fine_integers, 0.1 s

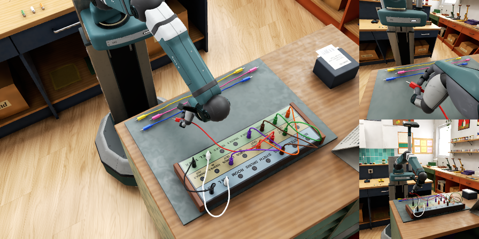R 543 77 114, -12 -55 -83, -85 49 -20, 2, tips 18 34 106, 19 57 108, 6 45 63. Base. Camera 1245 -135 1147, -56 16 -81, 38 92 -7
54339,7741,11369,12789,-23659,6265,199,1811,3374,10627,1851,5674,10758,613,4473,6296,0,0,0

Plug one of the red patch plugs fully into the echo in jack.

54082,10460,15926,11492,-26274,8313,0,1809,4025,10227,2059,4826,10265,613,4400,6350,3,0,-5
